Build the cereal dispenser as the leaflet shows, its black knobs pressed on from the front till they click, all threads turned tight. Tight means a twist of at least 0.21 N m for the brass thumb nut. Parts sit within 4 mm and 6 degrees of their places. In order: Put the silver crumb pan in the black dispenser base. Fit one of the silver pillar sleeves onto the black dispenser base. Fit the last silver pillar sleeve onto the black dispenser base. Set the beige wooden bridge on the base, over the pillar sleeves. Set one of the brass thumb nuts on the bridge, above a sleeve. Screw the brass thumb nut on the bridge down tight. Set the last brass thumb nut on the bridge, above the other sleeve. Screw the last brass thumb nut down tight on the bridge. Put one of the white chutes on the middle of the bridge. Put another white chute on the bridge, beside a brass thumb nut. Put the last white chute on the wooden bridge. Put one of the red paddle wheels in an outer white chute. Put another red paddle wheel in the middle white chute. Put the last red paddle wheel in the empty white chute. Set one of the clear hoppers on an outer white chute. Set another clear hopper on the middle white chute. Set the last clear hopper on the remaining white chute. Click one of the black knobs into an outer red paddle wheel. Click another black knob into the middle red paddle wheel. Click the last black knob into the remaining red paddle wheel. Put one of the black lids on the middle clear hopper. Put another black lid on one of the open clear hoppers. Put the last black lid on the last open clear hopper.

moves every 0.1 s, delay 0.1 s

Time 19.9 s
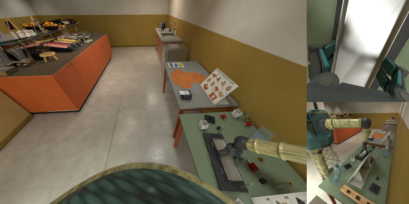C544 R642719322500600499400500506100e677572249 E523543

hold
R500499501
R499500501498500500500
R498501501496499500500
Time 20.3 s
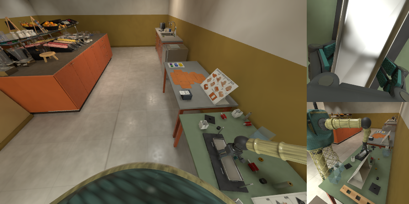C544 R642719322500600499400500506100e677572250 E523543

R498502501
R499502501498500500500
R500503500
R500503500e500506500
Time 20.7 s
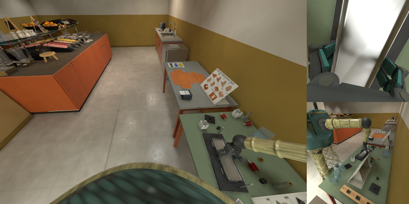C544 R642720322500600495400500506100e676573253 E523543

R499499500e500500500
hold
hold
hold
